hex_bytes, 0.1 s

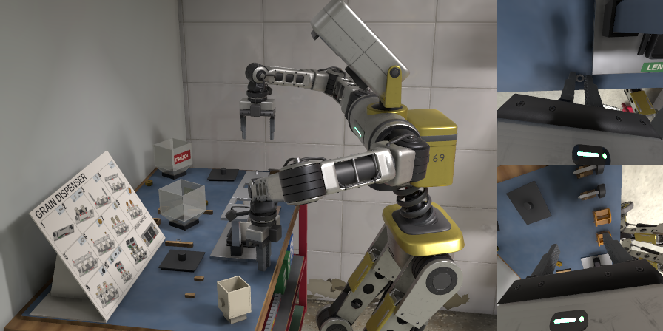R 13 650 2027, 0 100 0, 98 0 -20, 82. L 17 824 1478, 0 100 0, 45 0 89, 17. Base. Camera 1628, -1 35 94, 100 3 0

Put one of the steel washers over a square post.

800800800800800800421800800800800800800DBE800800800
